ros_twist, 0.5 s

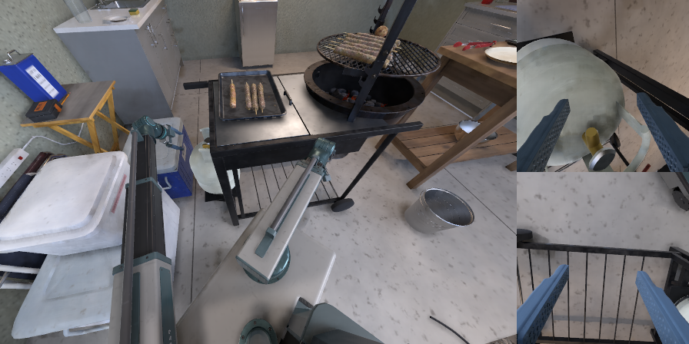R 63 -579 606, 0 0 -100, 72 69 0, 80. L 761 -409 645, 14 -53 -84, 62 -61 49, 80. Camera 3 -63 1298, 34 -50 -80, -83 -56 0

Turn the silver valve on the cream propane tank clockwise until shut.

finished: true
